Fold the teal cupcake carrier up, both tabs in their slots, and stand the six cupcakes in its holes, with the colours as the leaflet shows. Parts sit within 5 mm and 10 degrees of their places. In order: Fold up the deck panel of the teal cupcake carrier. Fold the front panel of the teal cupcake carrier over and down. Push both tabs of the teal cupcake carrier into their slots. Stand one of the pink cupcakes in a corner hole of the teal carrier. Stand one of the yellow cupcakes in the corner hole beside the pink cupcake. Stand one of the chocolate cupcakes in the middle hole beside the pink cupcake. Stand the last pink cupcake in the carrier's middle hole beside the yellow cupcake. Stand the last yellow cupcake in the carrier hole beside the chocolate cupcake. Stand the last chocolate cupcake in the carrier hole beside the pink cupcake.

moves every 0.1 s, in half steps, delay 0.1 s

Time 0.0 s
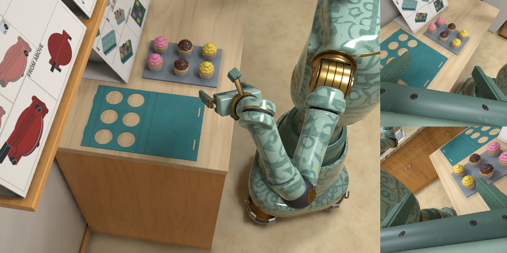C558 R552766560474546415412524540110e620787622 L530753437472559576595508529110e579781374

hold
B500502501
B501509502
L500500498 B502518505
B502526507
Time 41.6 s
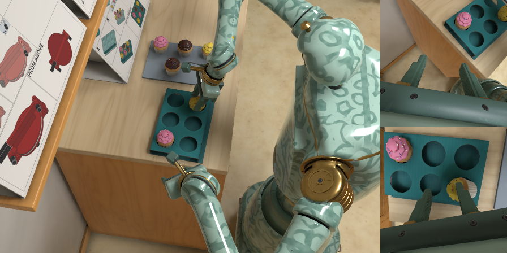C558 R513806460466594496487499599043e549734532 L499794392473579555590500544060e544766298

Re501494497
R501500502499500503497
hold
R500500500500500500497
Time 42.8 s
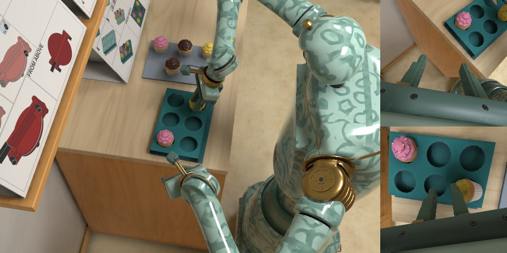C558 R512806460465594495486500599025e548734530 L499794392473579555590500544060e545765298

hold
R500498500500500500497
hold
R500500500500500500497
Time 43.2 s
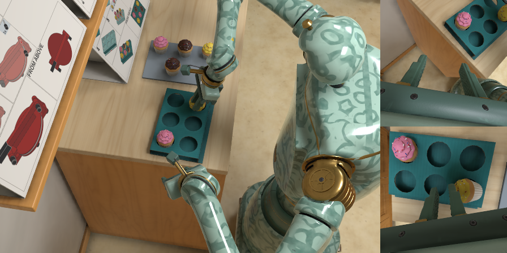C558 R512806459465594495486500599019e548734530 L499794392473579555590500544060e545765298

hold
R502500499500500500497
hold
R502498499500500500497
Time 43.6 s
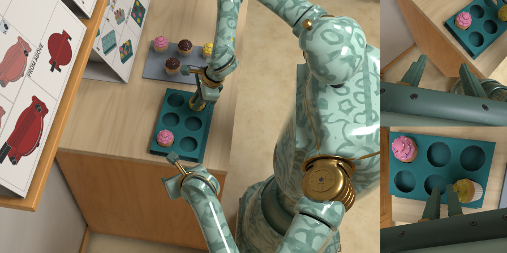C558 R512806459465594495486500599013e548734530 L499794392473579555590500544060e545765298

hold
R500498500500500500497
hold
R501500502500500500540
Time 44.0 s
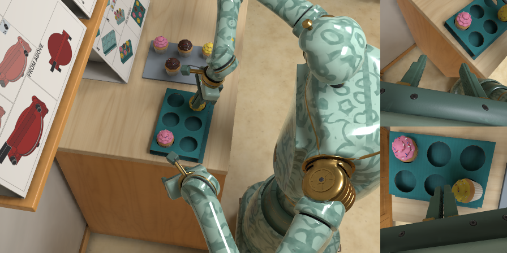C558 R512806459465594495486500599004e548734530 L499794392473579555590500544060e545765298

R503500501508486493540
R504500500518466480540
R503500501523454472526
R503500501527450468500
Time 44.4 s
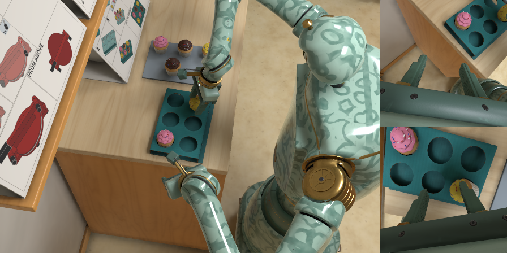C558 R513806460474597499470493595069e547732528 L499794392473579555590500544060e545765298

R503498503527448470500
R504498505527448470500
R504498505529448470500
R502498506527450470500
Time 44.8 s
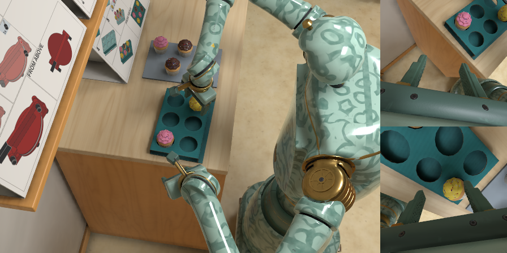C558 R514806461497599517431486571070e540725514 L499794392473579555590500544060e545765298

R500496506527448468500
R500496506526450468500
R500496506527450470500
R500496504527450470500
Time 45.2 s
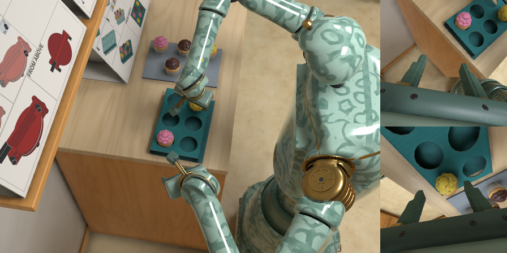C558 R513806462509592538408493538070e536721499 L499794392473579555590500544060e545765298

R500496504521462477500
R499496503509482490500
R501498502
hold
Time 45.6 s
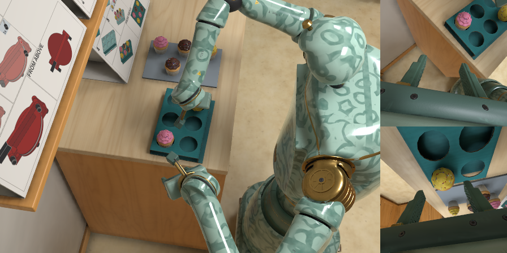C558 R513805462510587548402500521070e534719492 L499794392473579555590500544060e545765298

hold
R504524511
R511560530
R512568538
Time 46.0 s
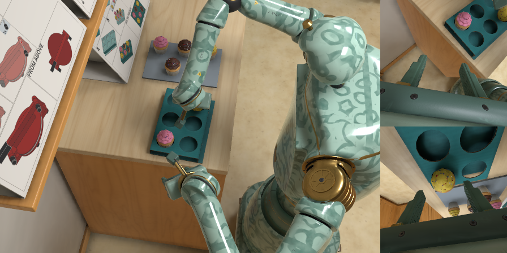C558 R514811465510587548402500521070e534723494 L499794392473579555590500544060e545765298

R509550529500502500497
R506530515501500502496
R505516509
R502508506498500501497
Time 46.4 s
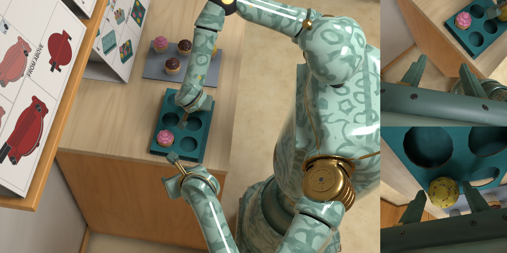C558 R515819470510587549402500521066e533727496 L499794392473579555590500544060e545765298

hold
R500500500
R502498499500500500497
hold
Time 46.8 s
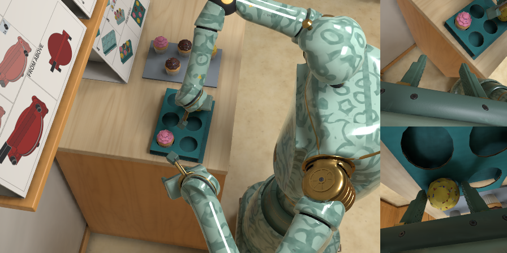C558 R515820470510587548402500521060e533728497 L499794392473579555590500544060e545765298

R500498500500500500497
R500500500
R502500499500500500497
hold
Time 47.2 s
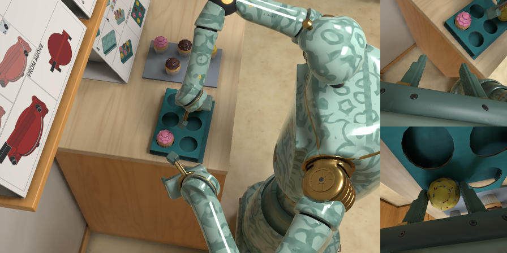C558 R515820470510587548402500521055e533728497 L499794392473579555590500544060e545765298

hold
hold
R500500500500500500497
R500498500500500500496
hold
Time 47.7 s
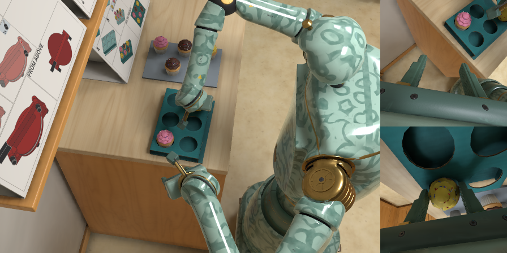C558 R515820470510587548402500521053e533728497 L499794392473579555590500544060e545765298

hold
hold
R498466490490508508500
R496436478479518517497
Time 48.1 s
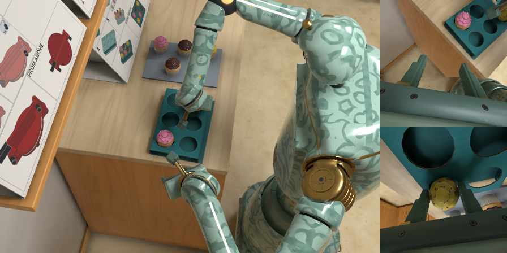C558 R515819470510588547402500522051e533728497 L499794392473579555590500544060e545765298

R494436468473522519496
R495456464474522516500
R491474460475520518500
R492488462475520518500
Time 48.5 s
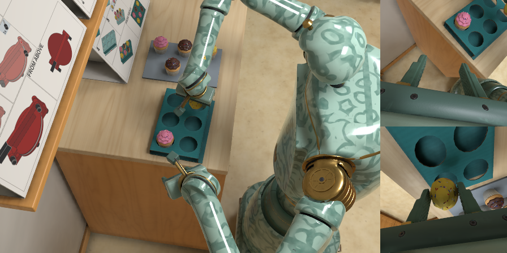C558 R514807462502597526408492539048e538722508 L499794392473579555590500544060e545765298

R494498462473522519500
R493500460473522519500
R493502460475520518500
R491502459475520518500
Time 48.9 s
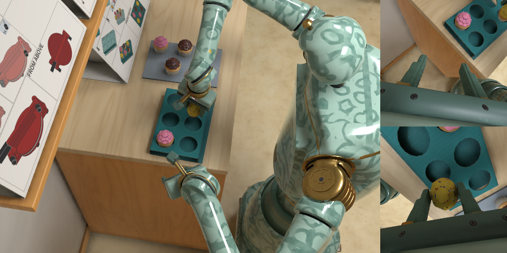C558 R512807454493599509416489553048e539725512 L499794392473579555590500544060e545765298

R491502459473520519500
R491500459473520519500
R491500459473520519500
R491500460473522519500
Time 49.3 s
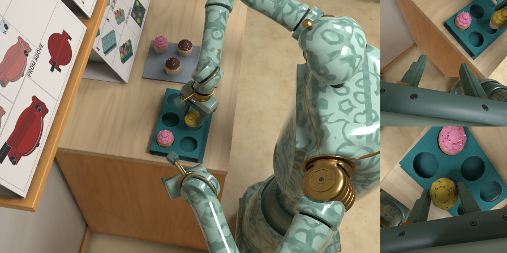C558 R510807445480598492426490567048e539731516 L499794392473579555590500544060e545765298

R491500460473522519500
R491500460475520518500
R491500460475520518500
R492498462475518518500
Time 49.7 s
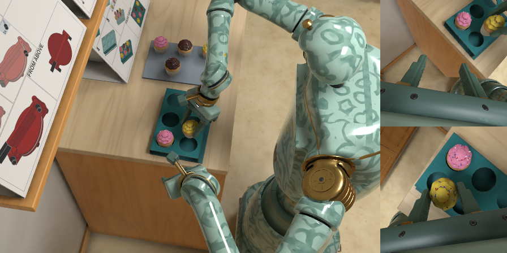C558 R508807437464591477439496579048e539737518 L499794392473579555590500544060e545765298

R495498476483512511500
hold
hold
hold
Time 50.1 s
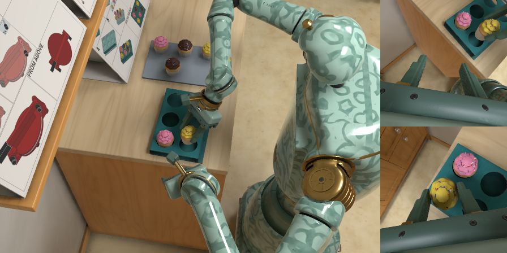C558 R507807432457586471445500583048e538742518 L499794392473579555590500544060e545765298

hold
hold
R501500502
hold
R501500502
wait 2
R502526499
R499552498
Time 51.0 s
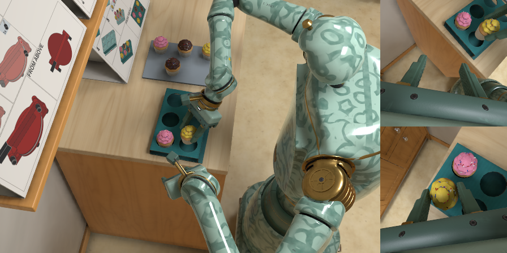C558 R507808433457585471445500583048e539742519 L499794392473579555590500544060e545765298

R499556498
R502544499
R502528499e497514493
R503518501501500502516
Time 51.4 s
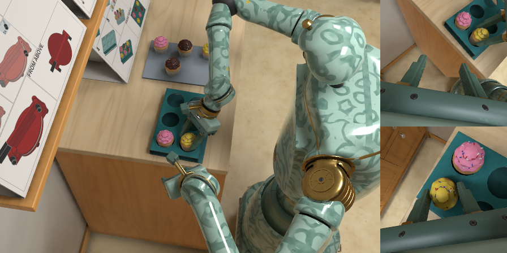C558 R507819432457586471445501583048e538750518 L499794392473579555590500544060e545765298

R501506502
hold
hold
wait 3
R505458509499504498506
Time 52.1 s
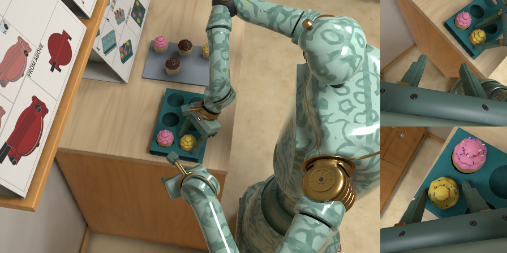C558 R507820433456585471445500583064e537750517 L499794392473579555590500544060e545765298

R512418519501510497500
R512414543501516497500
R503434565501520497500
R495466588500524496500e546470559
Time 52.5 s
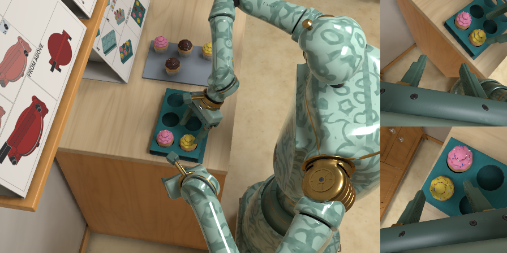C558 R508808437456586475451500587070e540742521 L499794392473579555590500544060e545764298

R490488602502528493500
R488500608502530493500
R488504608502528495500
R489504607502528495500
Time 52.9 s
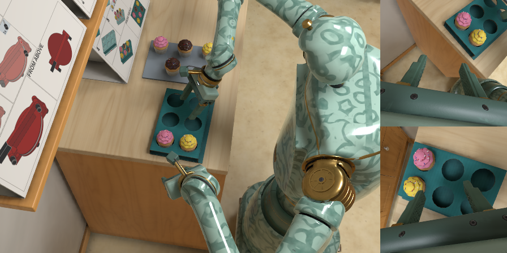C558 R506804460455588485471502596070e554739538 L499794392473579555590500544060e545765298

R489502607502530495500
R488502608502530495500e555498539
R488502608502528495500e553496533
R489502605500528496500
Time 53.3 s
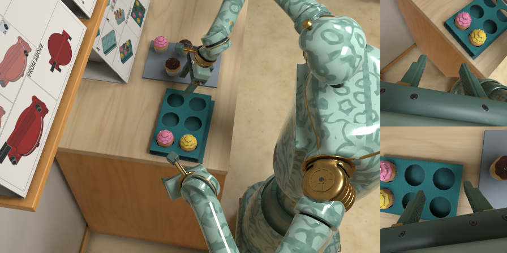C558 R503804481456589494489501599070e564739545 L499794392473579555590500544060e545764298

R491502604502530495500
R489502605503530497500
R490502596503526497500
R494502562501516497500
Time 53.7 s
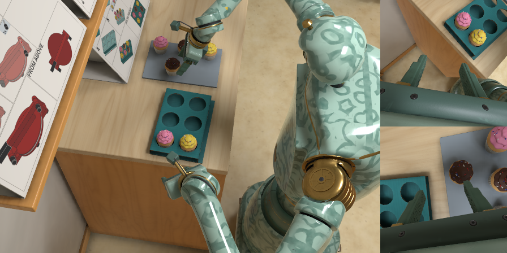C558 R500805504458591504511501599070e574741551 L499794392473579555590500544060e545764298

hold
hold
R501498497
hold
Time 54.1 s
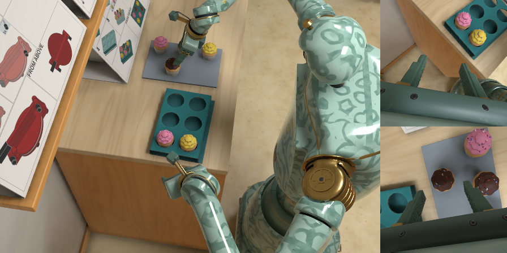C558 R499805511460591507518501598070e577741553 L499794392473579555590500544060e545764298

hold
R485534501
R472566504
R472564504e470518488
